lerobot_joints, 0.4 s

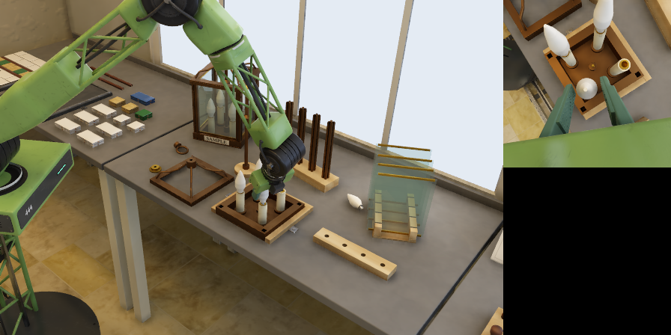R joints -2 47 106 38 48 -158, 791 136 115, -24 45 -86, 79 60 10, 44. Torso joints 678. Base. Camera 918 -1129 1029, -11 83 -54, 99 14 2
{"j1.pos": -1.9, "j2.pos": 47.3, "j3.pos": 105.7, "j4.pos": 38.3, "j5.pos": 48.3, "j6.pos": -158.1, "grip.pos": 42, "t1.pos": 677.6, "forward.pos": 0.0, "left.pos": 0.0, "turn_left.pos": 0.0}

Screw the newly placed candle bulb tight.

{"j1.pos": -8.2, "j2.pos": 43.5, "j3.pos": 110.1, "j4.pos": 13.6, "j5.pos": 29.4, "j6.pos": -154.7, "grip.pos": 43, "t1.pos": 677.5, "forward.pos": 0.1, "left.pos": -0.1, "turn_left.pos": 0.0}
